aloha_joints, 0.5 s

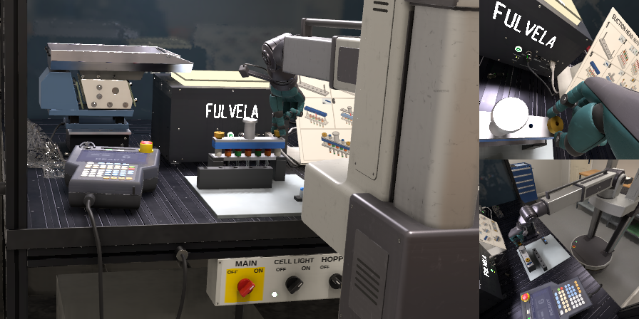R joints -3 87 224 -24 -57 41, 854 -6 131, -1 -1 -100, 86 -51 0, 0, tips 2 36 121, 29 59 122, 7 34 78, -8 30 72, -17 32 63. Torso joints 673. Base. Camera -930 640 509, 93 -29 -23, -28 -96 6
[-0.055, 1.513, 0.224, -0.414, -0.998, 0.716, 0.00, 0.002, 0.036, 0.121, 0.029, 0.059, 0.122, 0.007, 0.034, 0.078, -0.008, 0.030, 0.072, -0.017, 0.032, 0.063, 0.673, 0.000, 0.000, 0.000]

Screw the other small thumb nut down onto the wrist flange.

[-0.055, 1.513, 0.224, -0.414, -0.998, 0.716, 0.00, 0.017, 0.047, 0.118, 0.021, 0.049, 0.119, 0.006, 0.034, 0.080, -0.008, 0.030, 0.073, -0.017, 0.032, 0.063, 0.673, 0.000, 0.000, 0.000]
